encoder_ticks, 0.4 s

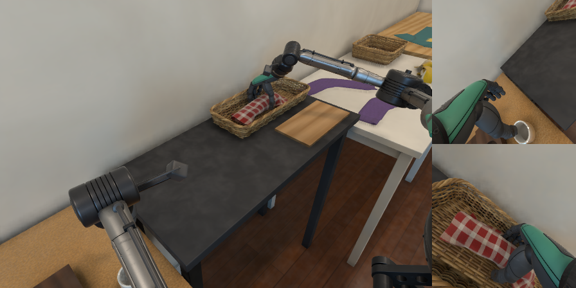R joints 74 69 -45 84 62 -76 29, 608 -477 871, -9 3 -100, 94 -33 -9, 72, tips 15 3 124, 21 90 125, 4 91 125, -13 91 121, -28 92 108. L joints 108 45 -79 77 91 -66 -4, 675 194 949, 0 0 -100, -82 57 -1, 72, tips 15 -3 125, 21 -91 125, 4 -90 125, -12 -91 122, -28 -92 108. Torso joints 145. Base. Camera 378 420 1396, 33 -71 -61, -91 -41 -2
2888,2832,1532,3003,2758,1186,2376,72,15,3,124,21,90,125,4,91,125,-13,91,121,-28,92,108,3274,2563,1154,2920,3084,1295,2008,72,15,-3,125,21,-91,125,4,-90,125,-12,-91,122,-28,-92,108,145,0,0,2048

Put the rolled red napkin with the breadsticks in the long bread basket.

2843,2867,1534,3043,2750,1272,2385,32,15,18,124,21,73,125,4,75,125,-13,75,122,-27,77,110,3274,2562,1154,2918,3085,1295,2007,72,15,-3,125,21,-91,125,4,-90,125,-12,-91,122,-28,-93,108,145,0,0,2048
